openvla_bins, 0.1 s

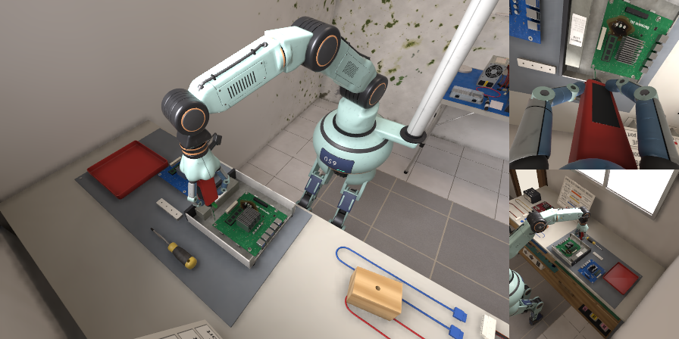R -126 62 677, 4 70 71, 61 55 -58, 39, tips 0 -23 145, 25 14 146, -28 15 146. Base. Camera 703, -3 -69 -72

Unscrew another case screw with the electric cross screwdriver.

127 129 129 128 128 128 43 128 128 128 128 128 128 128 128 128 128 128 128
